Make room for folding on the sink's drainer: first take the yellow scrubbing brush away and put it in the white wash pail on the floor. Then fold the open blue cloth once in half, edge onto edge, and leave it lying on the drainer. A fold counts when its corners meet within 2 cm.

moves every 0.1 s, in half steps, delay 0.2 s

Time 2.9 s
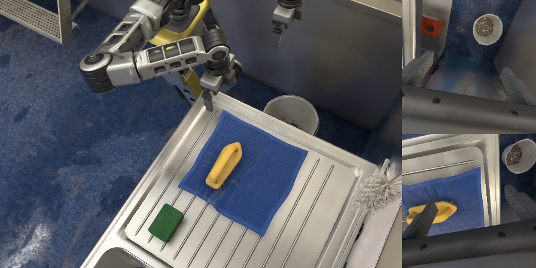C564 R493745400500600500548500588110e422695388 L543738447500600500548500588110e563692515

hold
R502500498498504502500 L500500500498504500500
R504502494496510502493 L500502502494510500495
R506502492494518504500 L500504504490514502500
R508502488490524506495 L498504502488518502494
R511504484488528506500 L498504502488520502500
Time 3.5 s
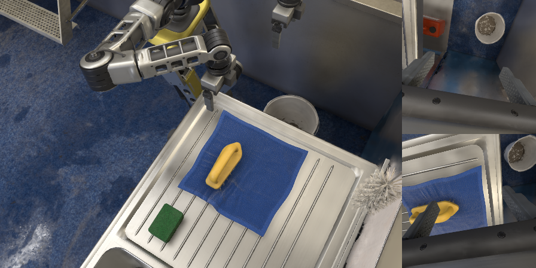C564 R493745399499600498553502585103e422693388 L543738447500600497552503585105e563693516

R511504482486530505495 L496504504486522499496
R511504482484532505500 L496504504484524499500
R513504484484534503495 L498504504482526499496
R513504484484534503500 L498504504484524497500
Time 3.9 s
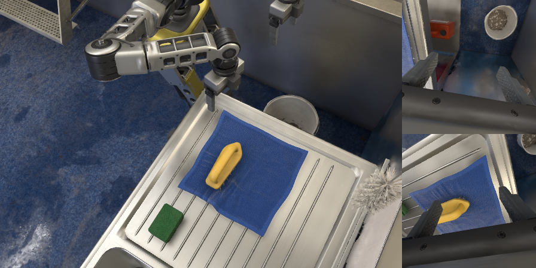C564 R495746396493599489570513571093e428684390 L542739448498599487565511575096e567695521

R511504482482532503495 L498504504484524497497
R511502482482532501500 L498504504484524497500
R513502482482532499495 L498504504482524495496
R513504482482532499500 L498504504482524495500
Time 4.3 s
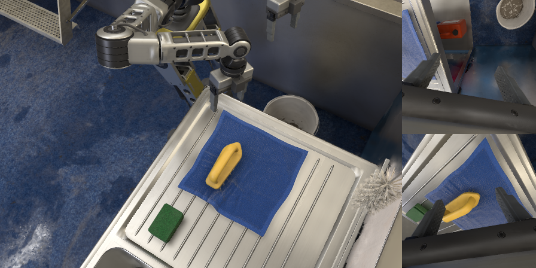C564 R498746392486597478585523548083e436676392 L541740448496597474578519559089e570698527

R511504482480530499495 L498504504484524495496
R511504482480530499500 L498502504484522493500
R513504484480530497496 L496502504482522491496e509512528
R513502484478530497500e536498501 L498504504482522491500
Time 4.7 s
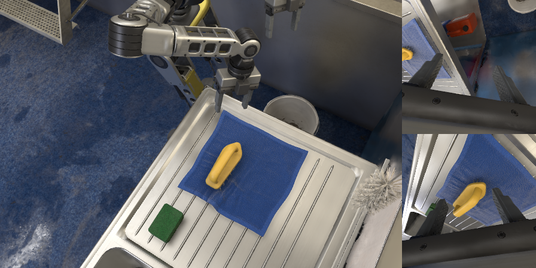C564 R501747388480593468593528522073e444670394 L541741449494593463589522541081e573702534

R513502482478530497496e530516489 L498504504482522491496
R513504482478530495500e528514491 L496504504482522491500
R511504482478528493497e528516491 L498504504482522491496
R511504482476528493500e528516493 L498502504482522489500
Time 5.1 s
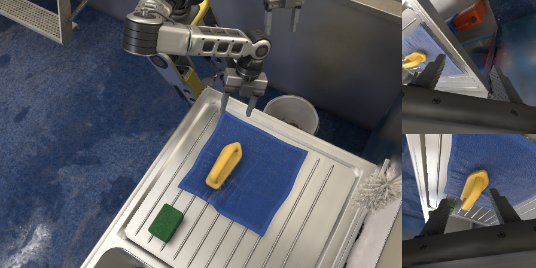C564 R504748384473587459596527495065e453670394 L540741450493587451595520522073e575706540

R513506482476528493500e530520491 L498502504482520489496
R513504484476526493500e530516495 L498502504482520489500
R511504484476526491500e534506503 L498502506482520487497
R513506484474526491500e536500507 L498502506484518487500
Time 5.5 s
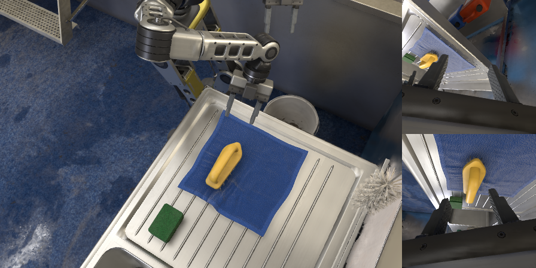C564 R506749381468581451594519470062e459674393 L540742451491580441599514504065e576710546

R511508484476524491500 L498504504486514489500
R511508486480518491500 L498504502486512491500
R506504490484514493500e518510501 L498502502488512492500
R504502494490508496500e510512496 L498500502492508494500
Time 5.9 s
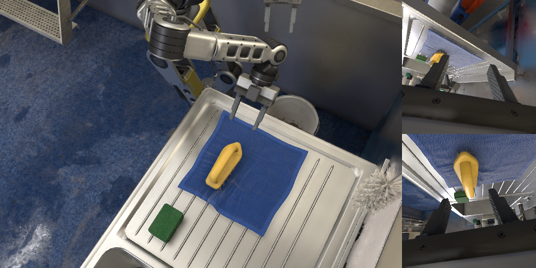C564 R509750377463573443587505451062e467675394 L539742452490574433599504490062e576713552

L500500502496502498497
R500500500500500500500 L500500500500500500500
L500500500
hold
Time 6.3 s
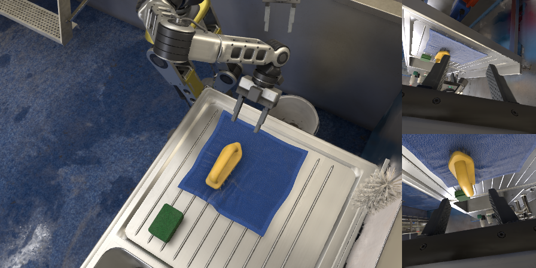C564 R510751376462571441584500446062e470676394 L539743453490570430599500485059e576715555

hold
R492514494500500500497
R483528485500500500495
R475540479500498500500
R473546477
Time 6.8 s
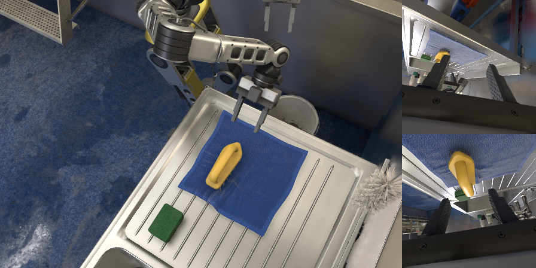C564 R509752376462571441584500446059e469677394 L539742453490571430599500485059e576715555

R475546477500498500500
R477542477
R479536475
R481532475500500500497
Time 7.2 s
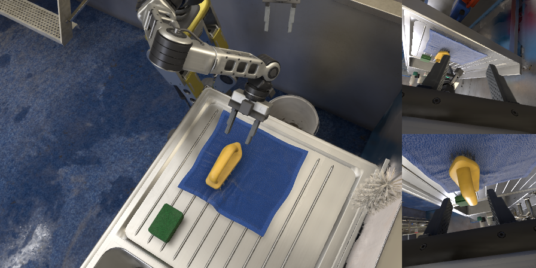C564 R504762371463571440585500447057e467681390 L539742452490571430599500485059e576715555

R485528477500498500497
R489522482
R494512490500500500500
hold
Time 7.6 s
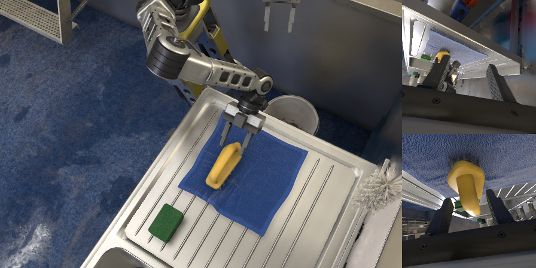C564 R499769365463571440585500448054e465684388 L539742452490571430599500485059e576715555

R500500500
R500500500500500500460
R500500500500500500460
R500500500500500500475
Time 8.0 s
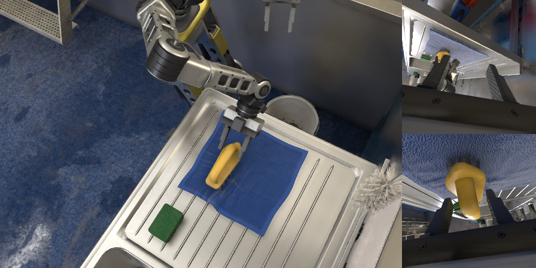C564 R499771364463571440585500448054e464685388 L539742452490571430599500485059e576715555

hold
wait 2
R502480502e490496500
R506460506500502498500e486486503
R509442514500506494500e480476507
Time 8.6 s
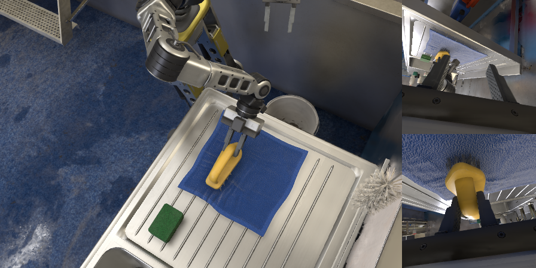C564 R499770364463571440585500448026e464685388 L539743452489571430599500485059e576715555

R513434522502512490500e478474507
R515448527503518482500
R517466527503524478500
R517480527505528476500
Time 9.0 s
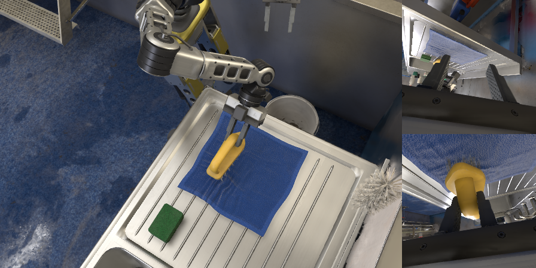C564 R501758368464574443581495442026e460681389 L539742452490571430599500485059e576715555

R517488525507528476500
R515494525507528478500
R515496525505530478500
R515498525505530480500
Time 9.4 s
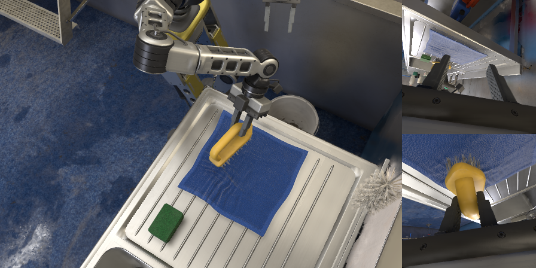C564 R505754374467583454566485426026e457679389 L539742452489571430599500485059e576715555

R515500525507530482500
R515502525509530482500
R515502523509532482500
R515502523509532484500
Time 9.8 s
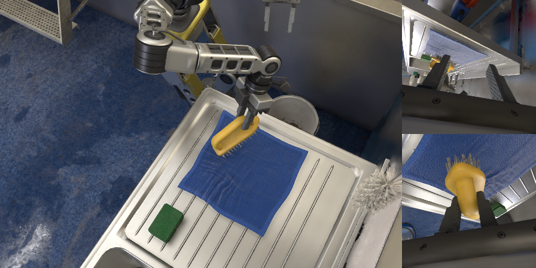C564 R508754379471589466544481412026e457679389 L539742452490571430599500485059e576715555

R515502525509532484500
R513502524509532486500e496510496
R513500524508532488500
R515500525508534488500
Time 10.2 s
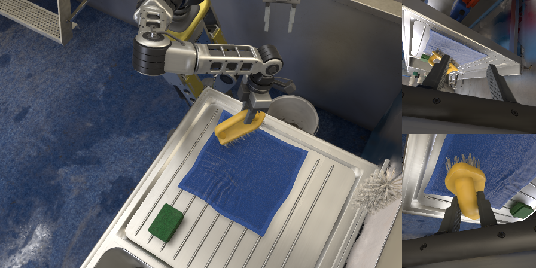C564 R511754385476595479518483403026e456680389 L539743452490571430599500485059e576715555

R515500525510534488500
R513500524510534490500
R515500523510534492500
R515500523512534492500
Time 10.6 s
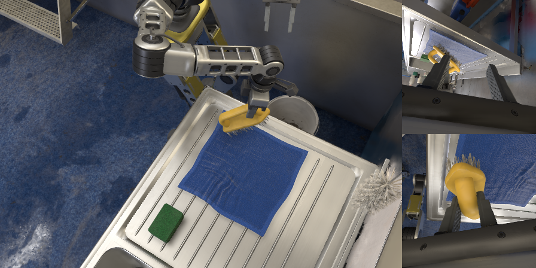C564 R514754390481598493491491401026e456681388 L539742452490571430599500485059e576715555

R515500525512534494500
R515500525512534496500
R515500525512534496500
R513500524514534497500e498512494
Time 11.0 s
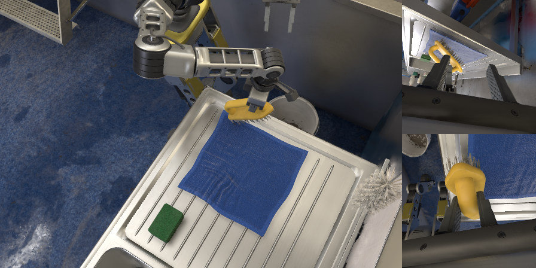C564 R518754395485599506465500407026e456682388 L539742452490571430599500485059e576715555

R513500524514534499500
R515500525514534501500
R515500525514534501500
R515498525516534501500
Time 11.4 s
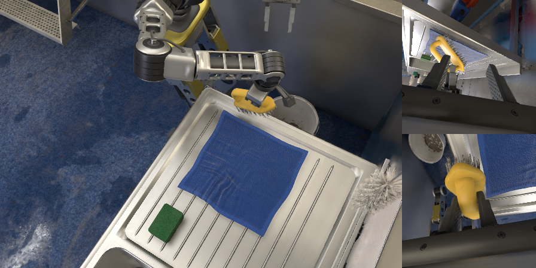C564 R521755401490598520441510420026e456683387 L539742452490571430599500485059e576715555

R515498523516532503500
R513498522516532505500
R515498525516532507500
R515498525518532507500
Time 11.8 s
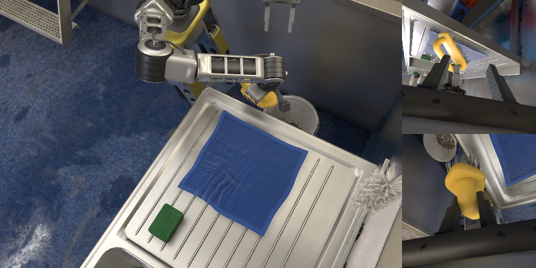C564 R524755406495594533423517439026e457684387 L539743452490571430599500485059e576715555

R515498525518532507500
R513498522518532509500e500512496
R513498522518530509500
R515498525520530511500
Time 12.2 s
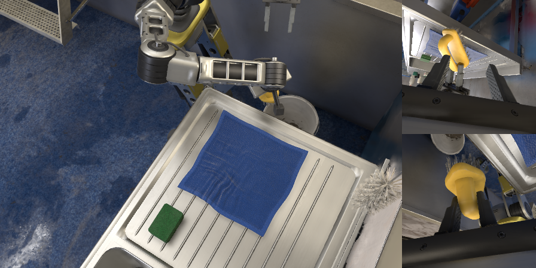C564 R527754412500589546409519463026e458685387 L539743452490571430599500485059e576715555

R515496525520530513500
R515496523520528513500
R513498522520528513500
R511498522518526513500e510496502
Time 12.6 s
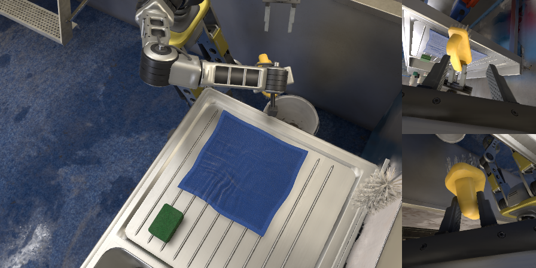C564 R531754417505582558402514488026e459687386 L539742452490571430599500485059e576715555

R511496520518522513500e510492504
R511496516516520511500
R511498514514518511500
R506498508510510506500
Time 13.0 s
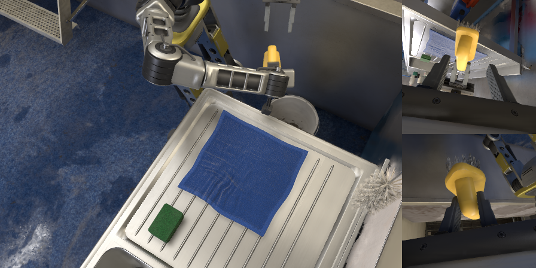C564 R533753422509574567400504508026e461687387 L539742452490571430599500485059e576715555

hold
hold
L498514488
L497526476500500500497
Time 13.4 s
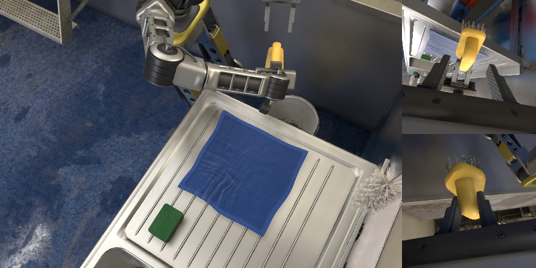C564 R535753423511570570401500515026e462688386 L539743452489571430599500485059e576715555

R500500500 L495534470
L495536470
L495534472
L497526476e497512478
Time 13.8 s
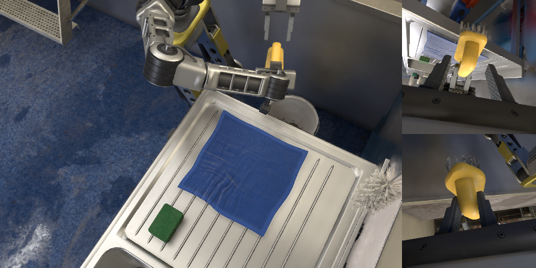C564 R535753423511570570401500515026e462688386 L538748447489571430599500485056e576718550

L497514486e499500486
L498506496
hold
L502498502500500500460
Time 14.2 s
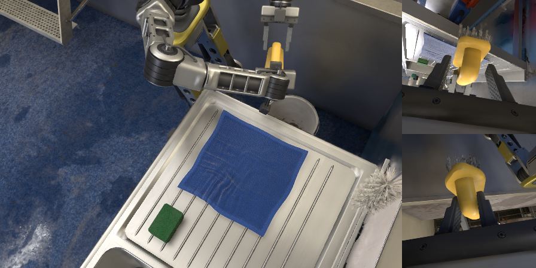C564 R535753423510571570401500515026e462688386 L537753443489571430599500485056e575720546

L500498500500500500460
L500500500500500500460
L498500500500500500490
L500500500500500500490
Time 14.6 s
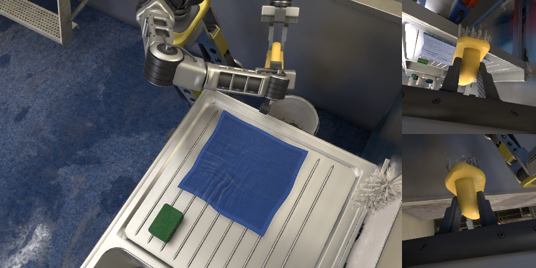C564 R535753423510571570401500515026e462688386 L538753443490571430599500485025e576720546

L500500500500500500490
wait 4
R500500502500500500524
hold
R500500500
hold
R498494492
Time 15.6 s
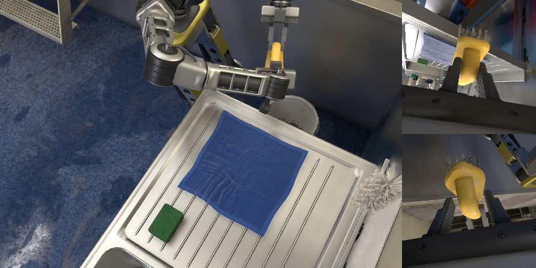C564 R535753424510571570401500514050e462688386 L538753443490571430599500485026e576720546

R497480480
R493464468498502500500 L500506506
R488448458492502502500 L503520516
R480438453484506501500 L509538528500504496500
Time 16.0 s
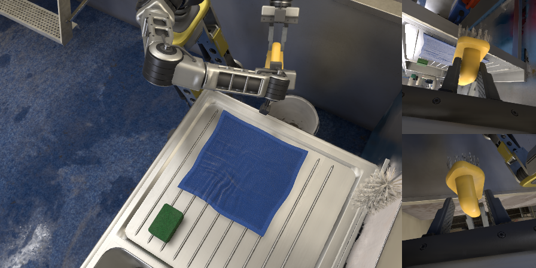C564 R534751421510571570401500515050e461687386 L538753443490571431599500485026e576720545

R473432459476510501500 L519554537502510488500
R467432465470514503500e443462516 L525558537505516482500
R467434467466516503500 L529556529505522478500
R467436467466516501500 L533552523507524476500
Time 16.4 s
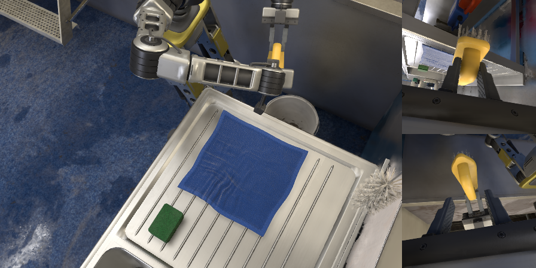C564 R530738412513578561402502519050e453681388 L540761449490572432598496482026e575724552

R469434469468516501500 L533550521509524476500
R469434469468516501500 L533550519507526476500
R469434469468516499500 L533550519507526476500
R469432469468516497500e461478525 L533548521509526476500
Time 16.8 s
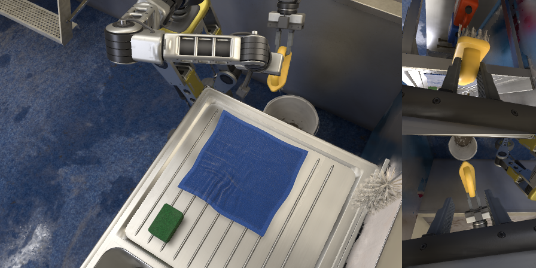C564 R523723404519591537405507531050e441673393 L547773454491577437591481464026e575725557

R469432469468516497500 L533548521509526476500
R469432467468516495500 L533548519507526478500
R469430467468516495500 L533548521507528480500e500496500
R467430467470516495500 L531548521509528480500
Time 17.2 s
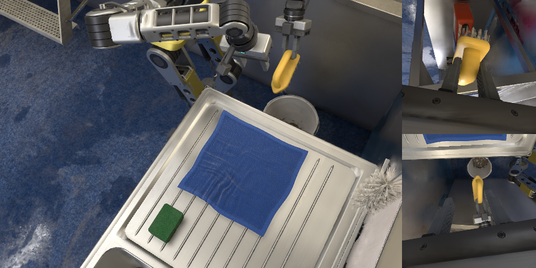C564 R516708397525596511410519540050e432667399 L554785459494583444577469445026e575725558

R467430467470518493500 L531548519509528478500
R469430469468518491500 L529550519509528480500
R469428469468516491500 L527550519509528480500
R467428469470516491500e475492525 L525550519509530482500
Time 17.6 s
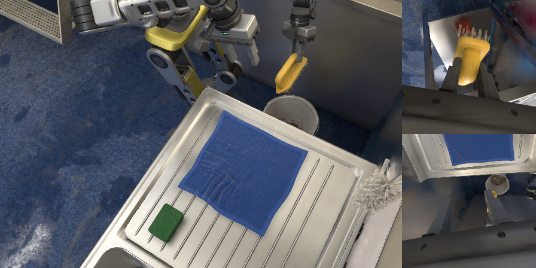C564 R509692390529594484417533545050e424663406 L561796463495587451558462428026e575725558

R467428467470516489500 L523552517509530482500
R471430469470514487500 L521552517509530482500
R473434473472512489500 L519552517511530484500
R475442477476512489500 L517554517511530484500
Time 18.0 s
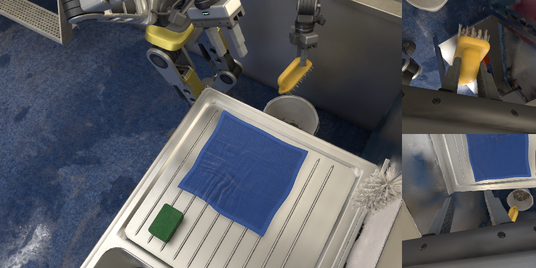C564 R502676382533585459427551545050e418660412 L567808467498591458534461414026e575727555

R479452479480510491500e488502508 L515554515511530484500e497510476
R487466485486506493500e494506498 L513554515511530486500e497512474
R494486494e498504496 L514554513511530486500e495516474
L511558514511532486500
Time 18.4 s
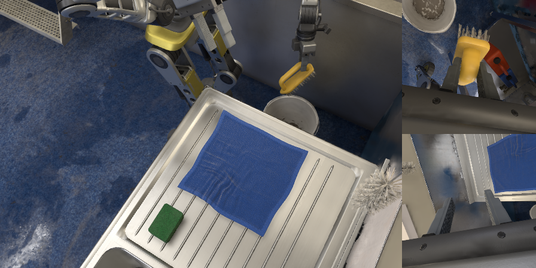C564 R496663377536573442435564541050e415660416 L571820471500594466508466406026e574730551

R500500500 L509556514510532488500
L505556514510532488500
L506556512510532488500
L504558510512532490500
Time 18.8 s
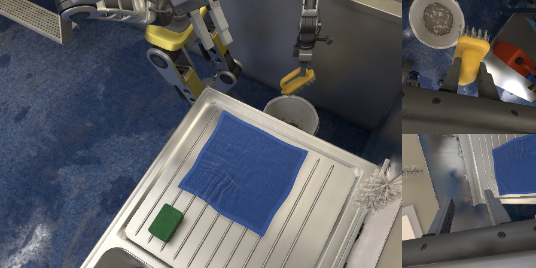C564 R495661376536571439436566540050e414660415 L573833474502597474482475405026e573734545

L504558510512532490500
L506558512510532490500e479540479
L506558512512532490500e473546481
L504554512512530492500e473540477
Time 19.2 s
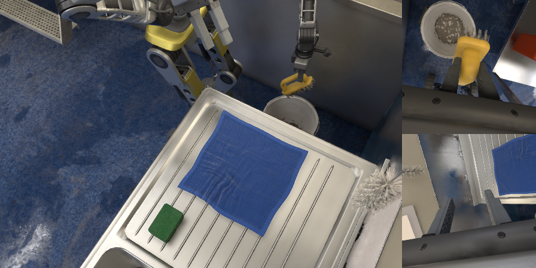C564 R495661376536571439436566540050e414660416 L574846477504598482457486411026e569741538

L502548510510528494500
L502542508508524496500
L504532506506518496500
L504518504504510496500
